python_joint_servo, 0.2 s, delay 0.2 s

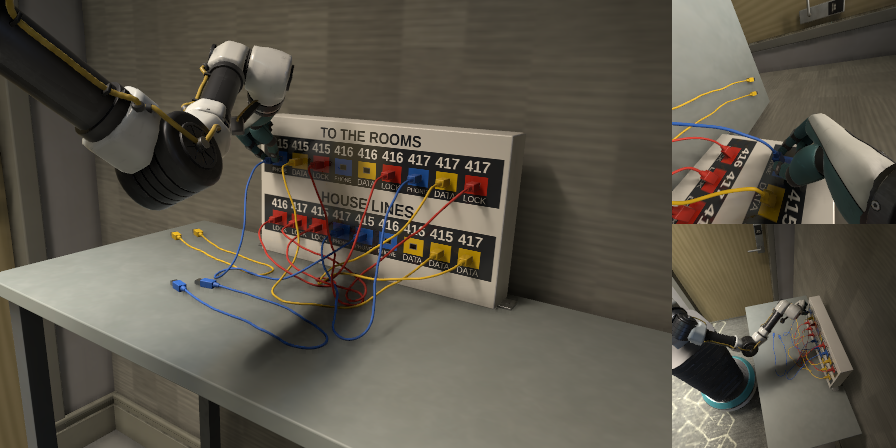R joints 33 34 84 46 -68 -71, 620 -448 1063, 52 -38 -77, 59 81 0, 3, tips 14 33 124, 16 58 126, 7 45 63, -10 43 56, -22 42 51. Torso joints 438. Base. Camera -468 -548 1219, 97 -3 -26, -3 -100 3
arm.servo_j([0.578, 0.596, 1.470, 0.811, -1.187, -1.234])
arm.gripper.move(0.003)
arm.move_thumb(0.014, 0.033, 0.124)
arm.move_index(0.016, 0.058, 0.126)
arm.move_middle(0.007, 0.045, 0.063)
arm.move_ring(-0.010, 0.043, 0.056)
arm.move_little(-0.022, 0.042, 0.051)
torso.move(0.438)
base.move(0.000, 0.000, 0.000)

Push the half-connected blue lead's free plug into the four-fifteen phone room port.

arm.servo_j([0.598, 0.588, 1.444, 0.804, -1.193, -1.235])
arm.gripper.move(0.000)
arm.move_thumb(0.016, 0.052, 0.119)
arm.move_index(0.019, 0.040, 0.119)
arm.move_ring(-0.011, 0.044, 0.055)
arm.move_little(-0.021, 0.041, 0.051)
